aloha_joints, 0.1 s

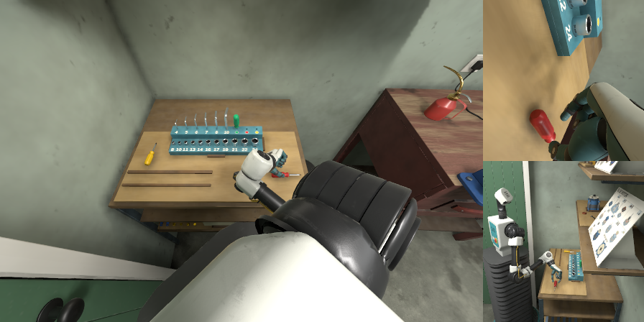R joints -21 17 123 -32 -102 25, 208 -420 54, -50 -41 -76, 73 -67 -13, 19, tips 15 23 124, 15 71 125, 6 43 74, -10 40 66, -22 39 60. Torso joints 447. Base. Head -43 55. Camera 42 -53 659, 42 -38 -82, -68 -74 0
[-0.367, 0.288, 2.151, -0.562, -1.776, 0.443, 0.20, 0.015, 0.023, 0.124, 0.015, 0.071, 0.125, 0.006, 0.043, 0.074, -0.010, 0.040, 0.066, -0.022, 0.039, 0.060, 0.447, 0.000, 0.000, 0.000, -0.745, 0.966]

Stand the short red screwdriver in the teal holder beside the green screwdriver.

[-0.376, 0.271, 2.121, -0.574, -1.739, 0.458, 0.20, 0.015, 0.023, 0.124, 0.014, 0.071, 0.125, 0.006, 0.044, 0.074, -0.010, 0.040, 0.066, -0.022, 0.039, 0.059, 0.447, 0.000, 0.000, 0.000, -0.744, 0.964]
